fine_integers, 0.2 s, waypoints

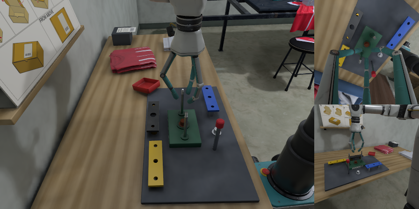R 517 -16 159, 0 0 -100, -100 9 0, 34, tips 0 -24 199, 20 12 199, -20 12 200. Camera 625 473 542, -4 -77 -64, -100 8 -4
51681,-1622,15866,-21200,23154,48,3420,0,-2353,19921,2034,1193,19894,-2035,1154,19966

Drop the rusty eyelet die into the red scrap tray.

51705,-1665,12903,-21197,23140,23,3436,0,-2375,19926,2068,1206,19903,-2012,1141,19910
